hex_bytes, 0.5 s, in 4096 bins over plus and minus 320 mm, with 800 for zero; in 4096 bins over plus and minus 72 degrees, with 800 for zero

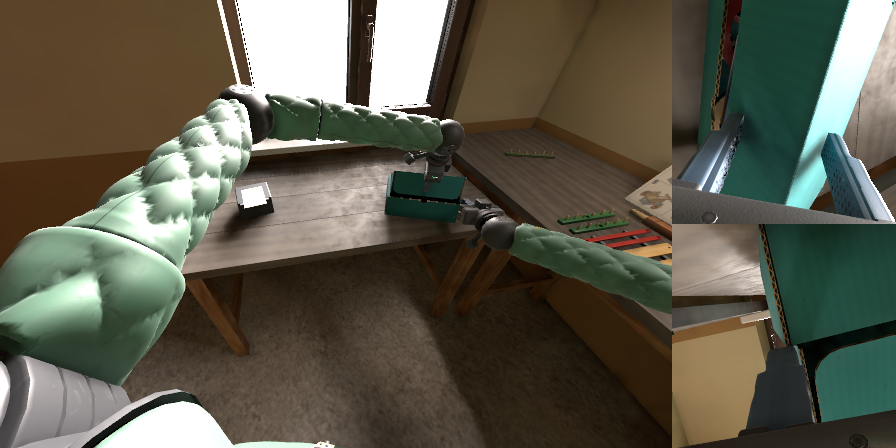R 432 509 661, 3 26 97, -100 -1 4, 0. L 307 462 726, 9 90 43, 18 -44 88, 60. Base. Head 17 42. Camera 607, 0 67 74, 100 0 0

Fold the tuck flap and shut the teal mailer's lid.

8048018028007FE7FBFF380076D80E876805805579800800800800800
